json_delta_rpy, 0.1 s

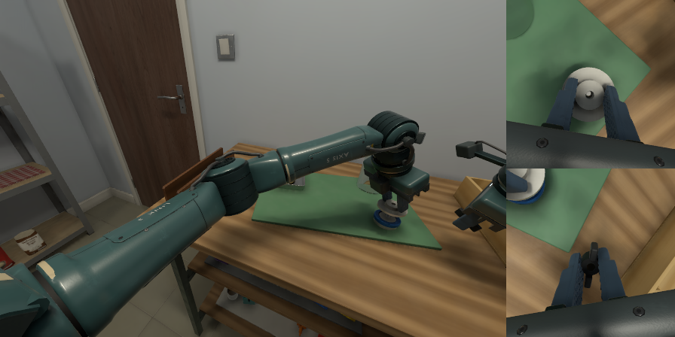R 535 -271 913, 42 -3 -91, 72 -60 35, 17. L 569 -157 901, 29 -37 -88, -78 -62 0, 30. Base. Camera 114 32 1197, 81 31 -50, 36 -93 0

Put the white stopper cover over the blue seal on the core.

{"right": {"grip": 0.08}, "left": {"position": {"x": 0.0, "y": -0.8, "z": -1.0}, "grip": 0.17}}
